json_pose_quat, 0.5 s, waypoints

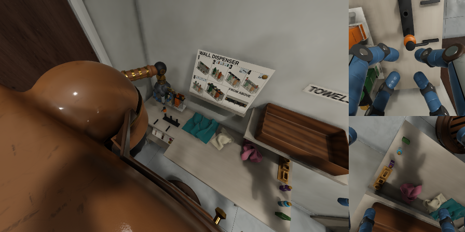R 487 -454 468, 0 0 -100, 0 100 0, 195, tips 0 -110 179, 109 0 179, 0 109 179, -109 0 179. L 500 594 255, 1 0 -100, -65 -76 0, 43, tips 0 31 179, 32 0 179, 0 -31 179, -31 0 179. Base. Head 45 53. Camera 87 53 946, 42 42 -80, 71 -70 0
{"right": {"position": [0.487, -0.454, 0.468], "rotation": [0.001, 0.000, -1.000, 0.000], "gripper": 0.195, "thumb": [0.000, -0.110, 0.179], "index": [0.109, 0.000, 0.179], "middle": [0.000, 0.109, 0.179], "ring": [-0.109, 0.000, 0.179]}, "left": {"position": [0.500, 0.594, 0.255], "rotation": [0.000, 0.939, -0.345, 0.003], "gripper": 0.043, "thumb": [0.000, 0.031, 0.179], "index": [0.032, 0.000, 0.179], "middle": [0.000, -0.031, 0.179], "ring": [-0.031, 0.000, 0.179]}, "base": [0.000, 0.000, 0.000], "head": [0.790, 0.930]}

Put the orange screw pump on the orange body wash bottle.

{"left": {"position": [0.494, 0.591, 0.252], "rotation": [0.003, 0.958, -0.288, -0.002], "gripper": 0.044, "index": [0.031, 0.000, 0.179], "middle": [0.000, -0.032, 0.179]}}
